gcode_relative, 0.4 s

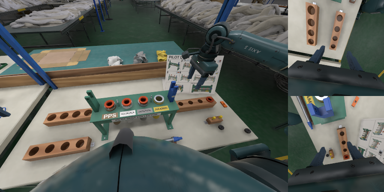R 436 -323 304, -1 1 -100, 100 -1 -1, 70. L 316 430 331, 1 0 -100, -100 0 -1, 70. Base. Head -10 48. Camera 107 -13 616, 66 -11 -75, -17 -99 0

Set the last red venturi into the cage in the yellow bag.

T1 G91 G1 X11.3 Y-80.2 Z-51.2
